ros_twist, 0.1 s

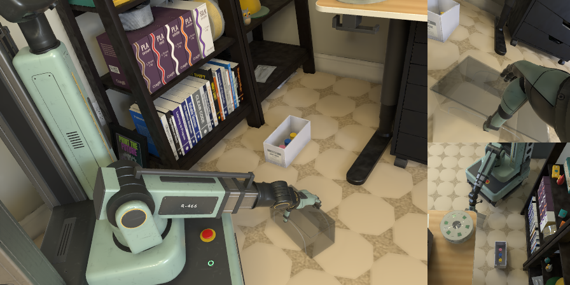R 522 194 111, -6 13 -99, 90 43 0, 96, tips 15 -13 122, 21 111 120, 4 109 125, -12 110 119. Camera 311 -659 1161, -3 79 -62, 98 -10 -17

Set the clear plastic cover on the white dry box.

twist: {linear: {x: 0.008, y: 0.076, z: 0.135}, angular: {x: 0.00, y: 0.01, z: -0.19}}
gripper: {position: 0.092}
thumb: {thumb_x: 0.000, thumb_y: 0.000, thumb_z: 0.000}
index: {index_x: 0.000, index_y: 0.000, index_z: 0.000}
middle: {middle_x: 0.000, middle_y: 0.000, middle_z: 0.000}
ring: {ring_x: 0.000, ring_y: 0.000, ring_z: 0.000}
